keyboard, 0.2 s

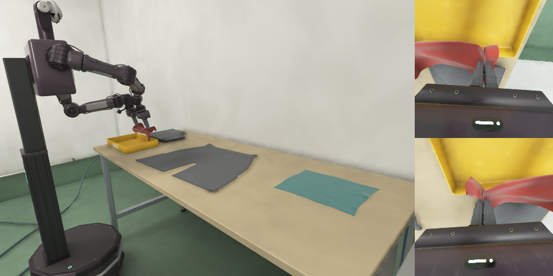R -435 325 1704, 20 96 18, -66 0 75, 2. L -548 325 1831, 21 96 18, -64 0 77, 3. Base. Camera 455, -1 24 97, 100 5 0

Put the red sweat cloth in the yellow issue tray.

R> d6 f12 w7 L> d6 f12 w7 x3
